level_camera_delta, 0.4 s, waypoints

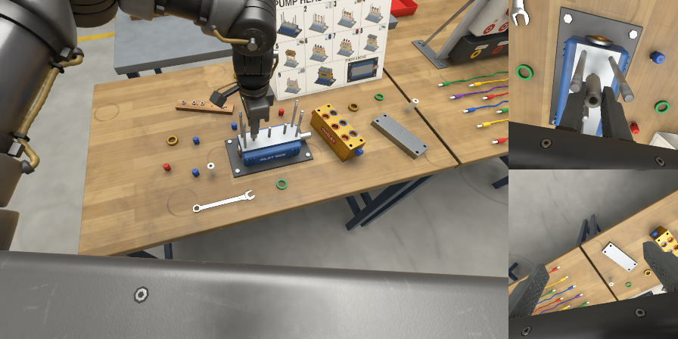R 525 171 232, 0 100 0, -100 0 5, 110. L -2 489 412, 0 100 0, -25 0 97, 19. Base. Head 3 60. Camera 621, 0 87 50, 100 0 0

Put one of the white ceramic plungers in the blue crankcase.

R500500500 L500511500500500500481 B500500499
